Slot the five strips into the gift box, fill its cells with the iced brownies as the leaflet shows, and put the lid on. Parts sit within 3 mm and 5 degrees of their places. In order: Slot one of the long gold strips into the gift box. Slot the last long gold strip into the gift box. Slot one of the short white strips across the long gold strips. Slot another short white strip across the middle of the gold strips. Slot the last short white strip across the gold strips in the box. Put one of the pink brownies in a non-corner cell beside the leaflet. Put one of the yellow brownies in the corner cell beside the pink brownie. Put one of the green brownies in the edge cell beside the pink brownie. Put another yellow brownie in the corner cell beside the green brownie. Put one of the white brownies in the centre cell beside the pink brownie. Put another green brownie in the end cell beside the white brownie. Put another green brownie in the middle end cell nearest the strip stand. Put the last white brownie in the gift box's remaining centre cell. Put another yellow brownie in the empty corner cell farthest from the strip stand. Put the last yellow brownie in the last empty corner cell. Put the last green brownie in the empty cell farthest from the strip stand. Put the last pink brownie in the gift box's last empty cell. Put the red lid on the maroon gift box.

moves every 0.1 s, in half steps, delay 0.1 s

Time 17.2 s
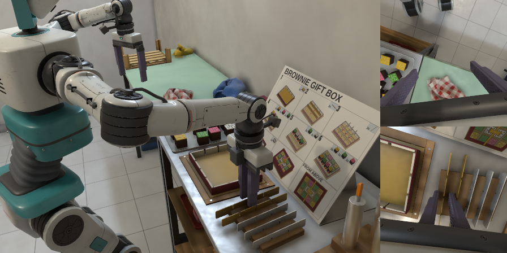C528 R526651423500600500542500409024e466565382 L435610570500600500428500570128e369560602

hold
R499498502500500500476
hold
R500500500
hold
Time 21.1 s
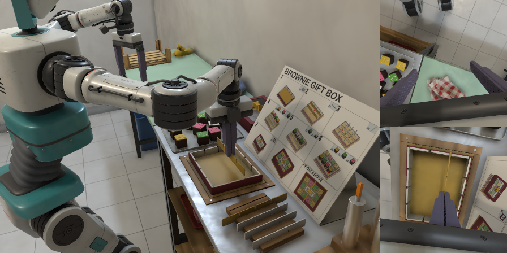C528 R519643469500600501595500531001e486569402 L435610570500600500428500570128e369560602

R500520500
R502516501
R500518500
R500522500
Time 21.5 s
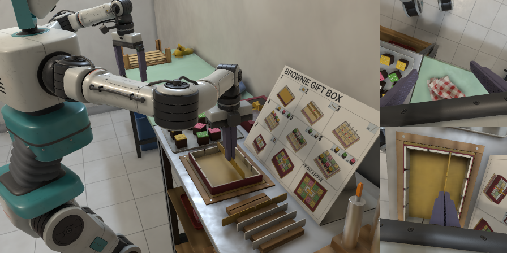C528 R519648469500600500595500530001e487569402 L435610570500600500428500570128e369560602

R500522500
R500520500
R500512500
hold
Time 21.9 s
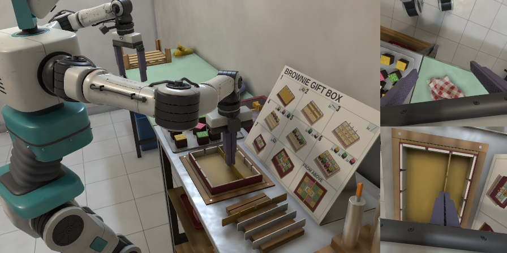C528 R519652469500600500595500530001e487570403 L435610570500600500428500570128e369560602

hold
R500506500500500500515
hold
hold
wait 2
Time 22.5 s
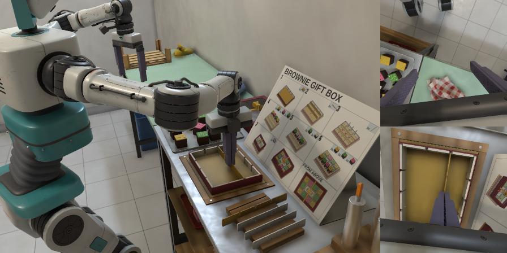C528 R519652469500600500595500530016e487570403 L435610570500600500428500570128e369560602

R500500500
hold
hold
R501472498
R502446492500502500500
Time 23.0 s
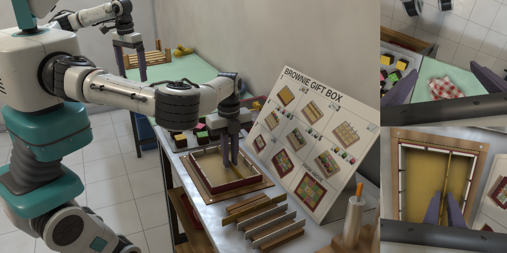C528 R519652469500600499595500530016e487570402 L435610570500600500428500570128e369560602

R504452480500514500500
R505470468500528500500
R508484461500534500500
R509490457500536500503
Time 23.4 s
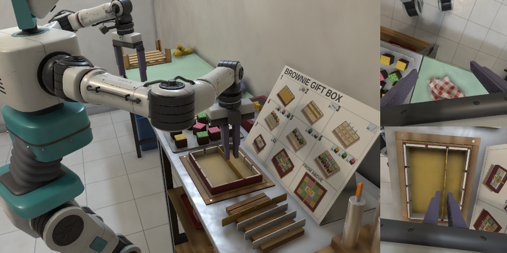C528 R520643464500600500599500516016e483568398 L435610570500600500428500570128e369560602

R507496456500538500500
R507498456499538502504
R509498457499536502500
R509500457500536500500e477500478 Le499500502
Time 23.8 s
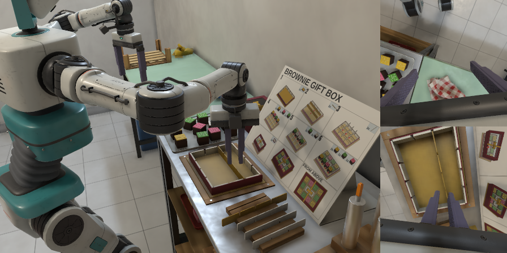C528 R522642454500600500599500487020e478566393 L435610570500600500428500570128e369560602

R507500456500536500500e478500477
R509500457500536500503e479498479
R509502457500536500500e480498482
R509500457500536500500
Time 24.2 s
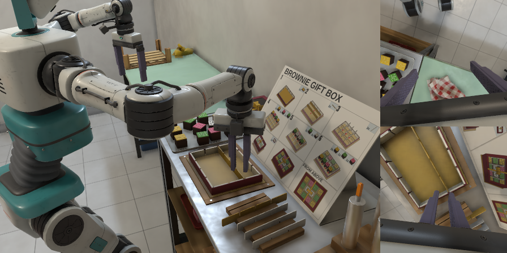C528 R524642445500600500593500463023e475566389 L435610570500600500428500570128e369560602

R507500456500536500500
R507500456498538499500
R509498457498536499500
R509498457500536500500
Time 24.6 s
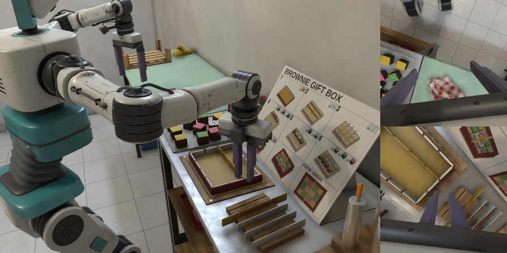C528 R525642435500600500579500438023e470565385 L435610570500600500428500570128e369560602

R509500457500536500500
R509500457500536500500
R506502458500536500500
R506506458500532500500e485504489
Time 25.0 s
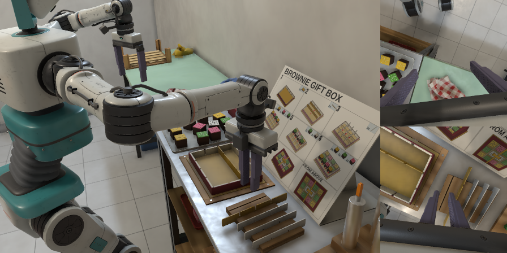C528 R527641426500600500558500419023e467564383 L435610570500600500428500570128e369560602

R508510461498522499500
R508510467498512499500
R504506480
hold
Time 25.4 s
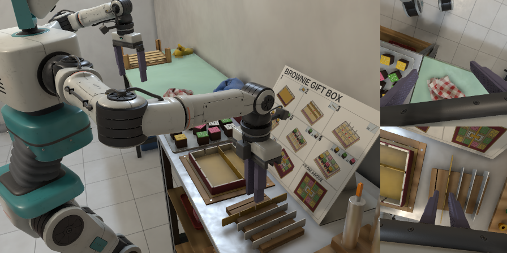C528 R529643416500600500542500409023e464564381 L435610570500600500428500570128e369560602

R500500500
R500500500500500500500
R500504500
R500520500
R500534500
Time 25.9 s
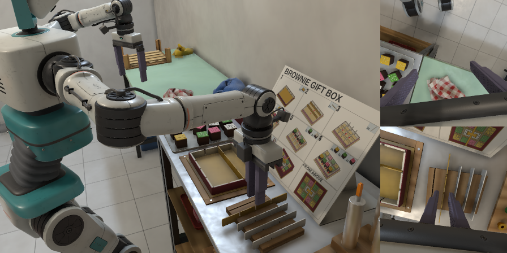C528 R529644416500600500542500409023e464564381 L435610570500600500428500570128e369560602

R500538500
R500532500
R500518500
hold
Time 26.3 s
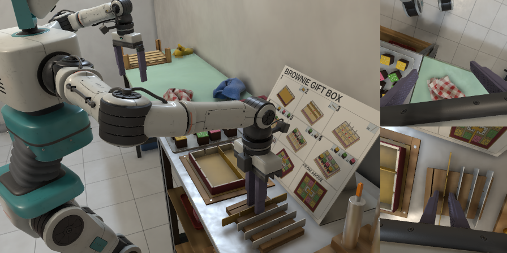C528 R529651416500600500542500409023e465564382 L435610570500600500428500570128e369560602

hold
R500500500500500500477
hold
hold
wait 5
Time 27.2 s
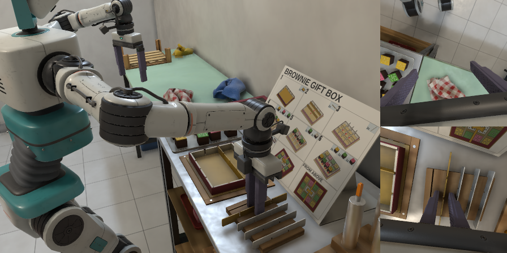C528 R529652416500600500542500409003e466564382 L435610570500600500428500570128e369560602

hold
hold
R500472500
R499444504500498500500
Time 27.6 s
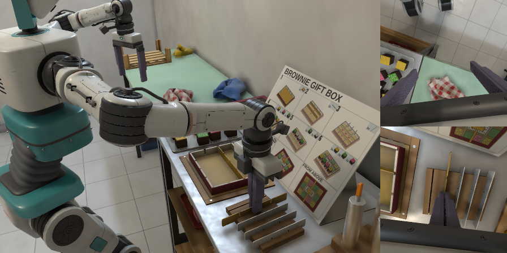C528 R529651416500600500542500409001e466564382 L435610570500600500428500570128e369560602

R493446517500486500500
R487462529500474500500
R485478537500466500500e504510501
R483488541500464500500e507510504
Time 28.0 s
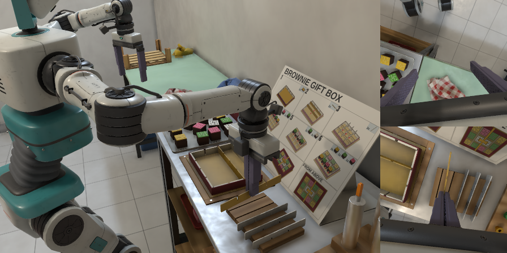C528 R527640422500600500557500418001e464564381 L435610570500600500428500570128e369560602

R483494543500464500500
R482496540500462500500
R482496540502462501500
R482498540501464502500
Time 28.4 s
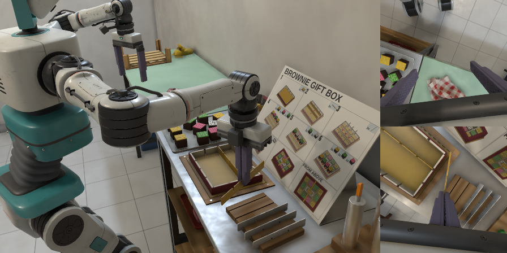C528 R523639431501600500579500438001e466565382 L435610570500600500428500570128e369560602

R481500542499464502500
R481498542500464500500
R482498540500464500500
R482500540502464501500
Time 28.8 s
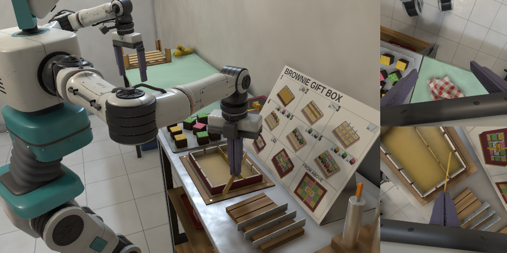C528 R519639439500600500591500459001e468565384 L435610570500600500428500570128e369560602

R483500543502464501500
R483500543500464500500
R481502542500464500500
R482502540500464500500
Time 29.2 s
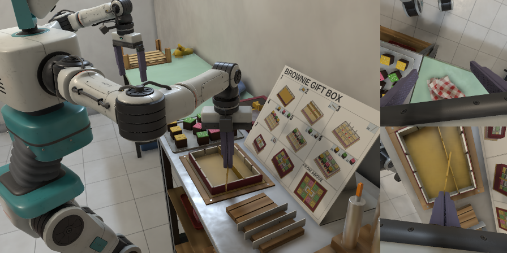C528 R514639450500600500600500490001e473565388 L435610570500600500428500570128e369560602

R483504541500462500500
R483508541500462500500
R484510539502466501500
R483512537502468501500
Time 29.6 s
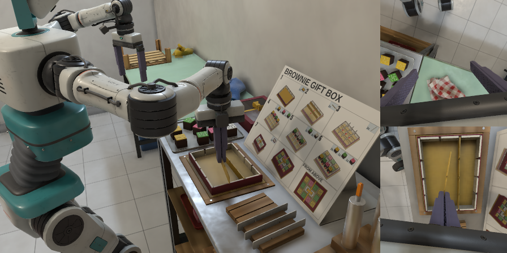C528 R511641459500600500598500519001e478566392 L435610570500600500428500570128e369560602

R483518535500476500500
R487520529500488500500
R492512519500496500500
hold
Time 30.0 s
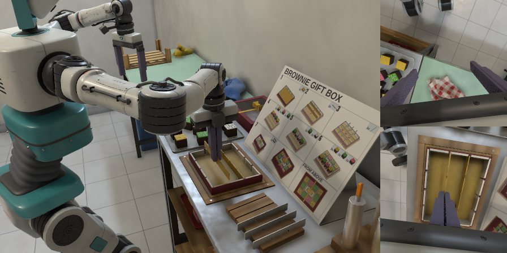C528 R508644465500600500595500530001e481567395 L435610570500600500428500570128e369560602

hold
hold
hold
R500510500
R502522501
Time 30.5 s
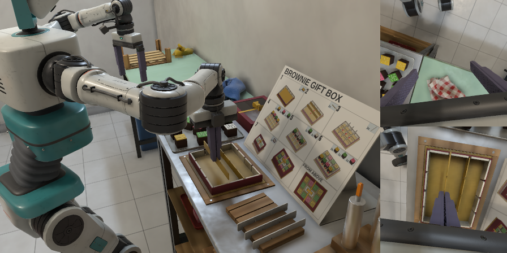C528 R508645465500600500595500530001e481567396 L435610570500600500428500570128e369560602

R500526500
R500524500
R500524500
R500526500
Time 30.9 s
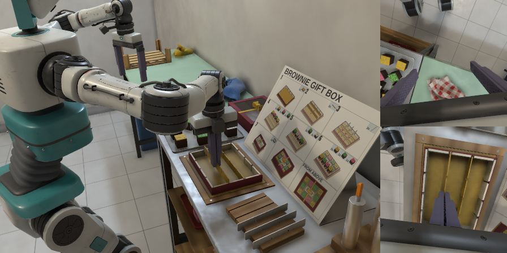C528 R508650465500600500595500530001e482568396 L435610570500600500428500570128e369560602

R500518500500498500500
hold
hold
R500502500500500500515
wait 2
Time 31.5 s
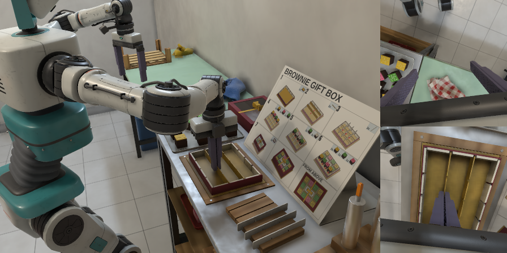C528 R508653465500600500595500531001e482568397 L435610570500600500428500570128e369560602

hold
hold
hold
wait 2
R501472498
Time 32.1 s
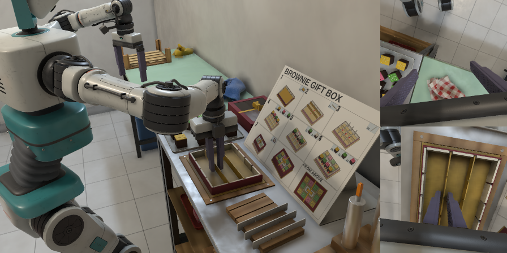C528 R508653465500600500595500531016e482568397 L435610570500600500428500570128e369560602

R502446492500502500500
R513448472500516500500
R522464448499528502500
R527480439499534502500
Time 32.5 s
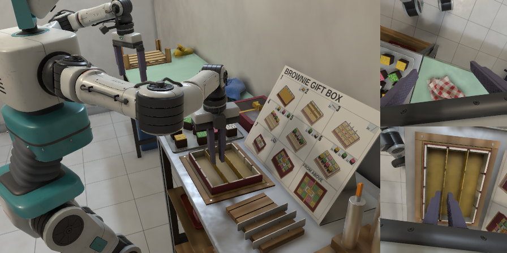C528 R510643459500600500598500520016e478566392 L435610570500600500428500570128e369560602

R526490441500538500503e469498470
R524494442500538500500e473502473
R524496440498536499504
R526496441498536499500
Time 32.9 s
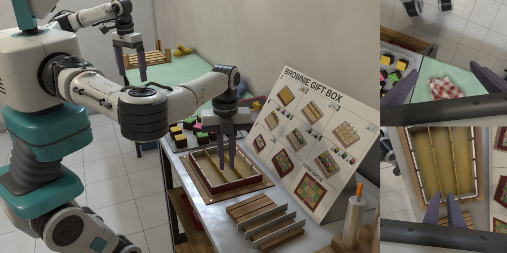C528 R516641446500600500600500491020e471565386 L435610570500600500428500570128e369560602

R526498441500538500500
R526498441500538500500
R524498440500536500503
R524498440498536499500
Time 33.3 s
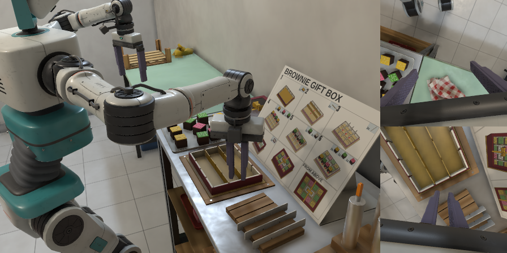C528 R522640432499600501593501463023e466564383 L435610570500600500428500570128e369560602

R526498441498536499500
R526498443500536500500e485504489
R524500440501538498500
R524502440498538499500
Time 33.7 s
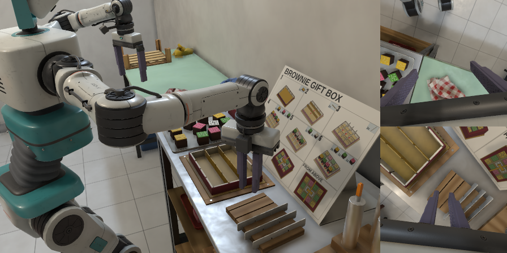C528 R527640419500600501578501438023e463564381 L435610570500600500428500570128e369560602

R526502441498536499500
R526504443500536500500
R524506440500536500500
R524510442498534499500
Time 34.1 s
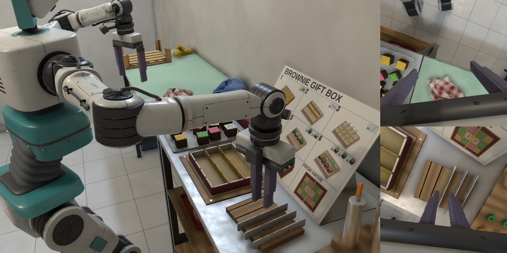C528 R533641406499600501557501418023e463564381 L435610570500600500428500570128e369560602

R525512445498532499500
R521514450498522499500e509506505
R517514459499510498500e506510502
R511508476
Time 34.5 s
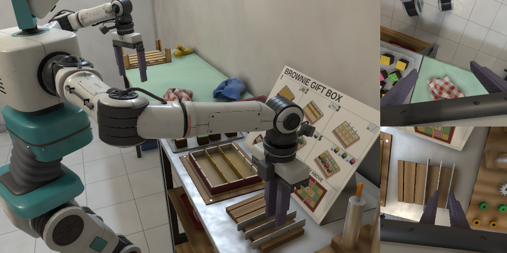C528 R537643396499600500543500410023e465564382 L435610570500600500428500570128e369560602

hold
hold
hold
R504516501
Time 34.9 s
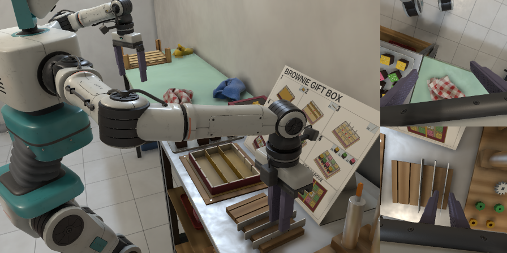C528 R538644394500600500543500410023e465565382 L435610570500600500428500570128e369560602

R505534504
R505536504
R504530501
R500516500
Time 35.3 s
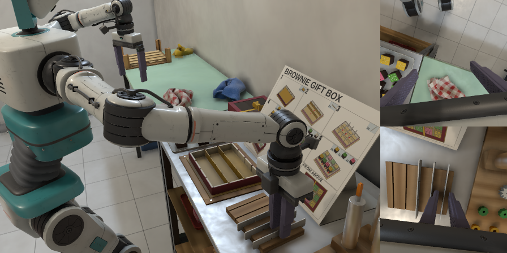C528 R539651395500600500543500410023e467565383 L435610570500600500428500570128e369560602

hold
R500500500
R502500501500500500477
hold
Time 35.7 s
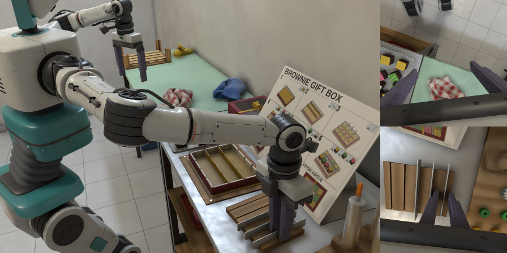C528 R539652394500600500543500409023e467565383 L435610570500600500428500570128e369560602

hold
hold
hold
hold
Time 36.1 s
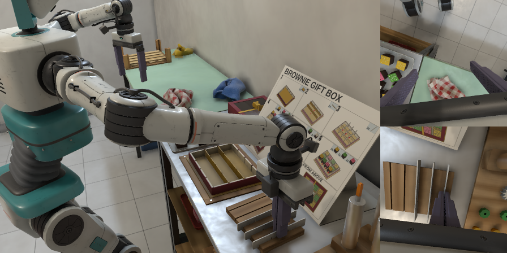C528 R539652395500600500542500409001e467565383 L435610570500600500428500570128e369560602

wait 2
R500474500
R496450505
R486442531500502500500
R480446561
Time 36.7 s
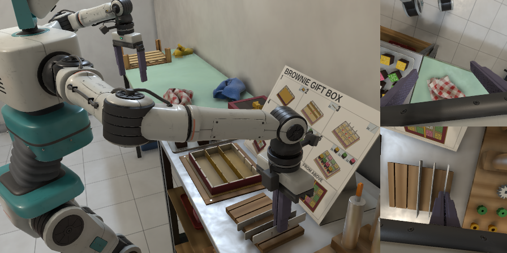C528 R539645396501600500542500409001e465564382 L435610570500600500428500570128e369560602

R474460578499504502500
R469476589e502506501
R468488593502504501500
R468494593502504501500
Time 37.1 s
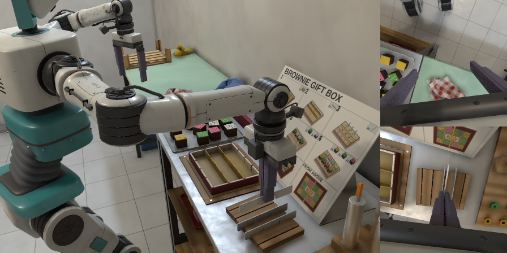C528 R533637411500600499540499409001e465564382 L435610570500600500428500570128e369560602

R467502595501504502500
R467510595499504502500
R468514593500504500500
R468512593502506501500
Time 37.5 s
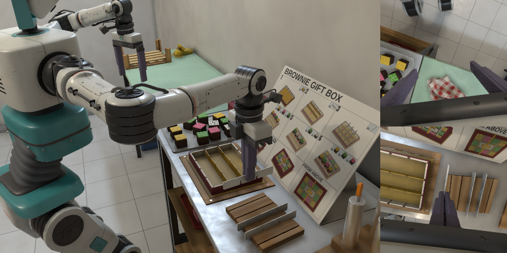C528 R526637432500600499537499407001e469564384 L435610570500600500428500570128e369560602

R467508595
R467504595502504501500
R467502595502504501500
R470502593500504500500
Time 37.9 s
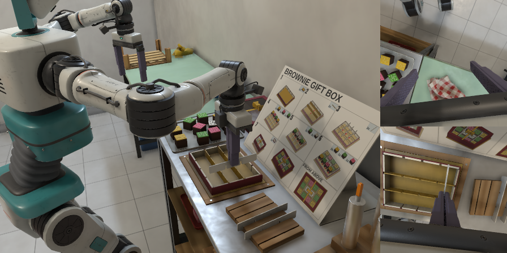C528 R518639456500600500533500406001e480566394 L435610570500600500428500570128e369560602

R471510587500504500500
R471518581502504501500
R479518563
R485516542e521502527
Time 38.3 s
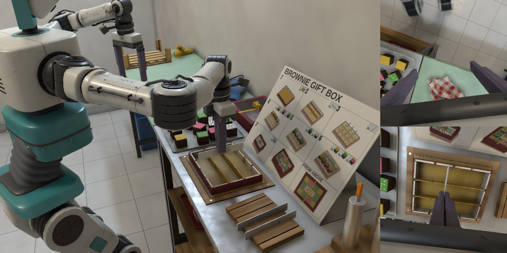C528 R511642475500600500531500405001e488569405 L435610570500600500428500570128e369560602

R492512520
hold
hold
hold
